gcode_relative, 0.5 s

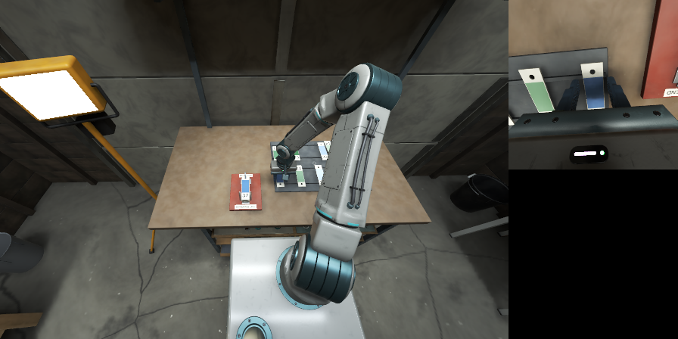R 482 6 44, 0 0 -100, 1 100 0, 45. Base. Camera -3 148 795, 59 -2 -81, -3 -100 0

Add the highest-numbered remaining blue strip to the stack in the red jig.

G91 G1 X-10.8 Y0.2 Z-13.8 A0.0 B0.0 C0.5 S45.0
